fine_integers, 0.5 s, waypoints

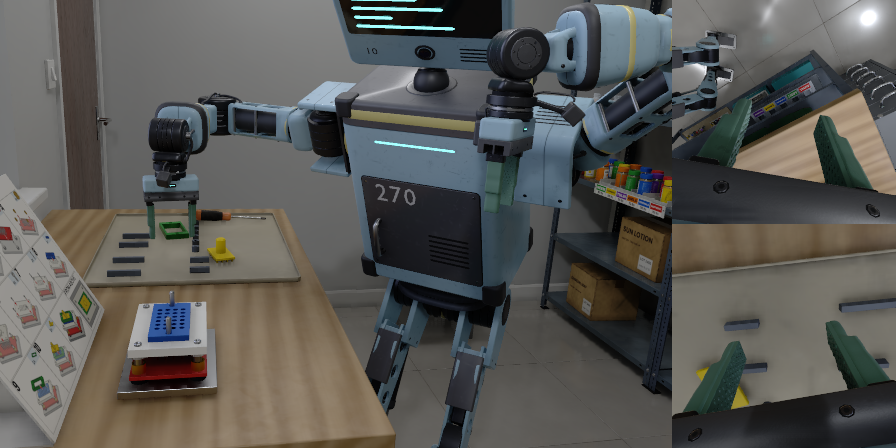R 345 -462 104, 0 1 -100, 77 -64 -1, 71. L 381 246 295, 1 0 -100, 100 -1 1, 56. Base. Camera 1273 501 491, -83 -49 -26, -52 85 5
34546,-46241,10441,-28362,-13342,19,7062,38080,24592,29483,22322,22036,87,5551,0,0,0

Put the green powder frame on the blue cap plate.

20758,-60111,8896,-27988,-14087,42,6762,38068,24604,29477,22326,22039,99,5551,16,15,2
